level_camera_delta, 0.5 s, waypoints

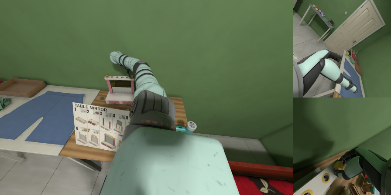R -102 468 715, 1 100 -1, 96 0 29, 22, tips 12 22 104, 18 58 105, 4 55 105. L -404 357 -122, -32 -1 95, 91 -29 31, 81, tips 13 10 103, 18 -89 104, 3 -89 105. Base. Head -80 45. Camera 720, 3 71 71, 100 -5 0

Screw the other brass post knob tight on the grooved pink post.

R502499502500425501506t500497500i500502500m500503500 L500500500500500500500 B500500500 E500500
